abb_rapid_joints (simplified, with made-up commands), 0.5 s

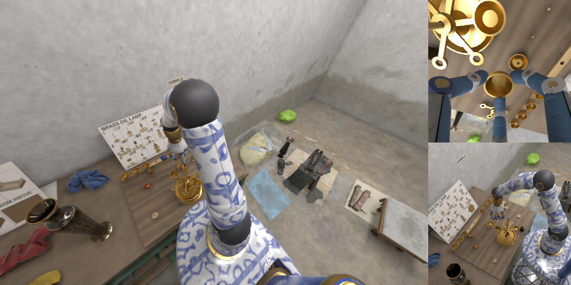R joints 4 22 1 116 -1 42 3, 467 -25 196, 1 0 -100, 99 -10 1, 34, tips 0 -26 146, 21 12 146, -22 12 146. Torso joints 584. Base. Camera 3 104 826, 53 -40 -75, -60 -80 0
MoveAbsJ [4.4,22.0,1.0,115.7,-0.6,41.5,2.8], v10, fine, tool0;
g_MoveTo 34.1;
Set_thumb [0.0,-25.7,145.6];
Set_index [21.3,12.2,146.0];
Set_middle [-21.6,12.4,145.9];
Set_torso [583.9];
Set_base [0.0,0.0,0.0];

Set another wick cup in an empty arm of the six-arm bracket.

MoveAbsJ [4.0,16.6,0.7,123.8,-0.7,39.6,4.1], v100, fine, tool0;
g_MoveTo 19.1;
Set_thumb [0.0,-17.7,142.6];
Set_index [9.6,5.4,140.9];
Set_middle [-10.7,6.5,141.6];
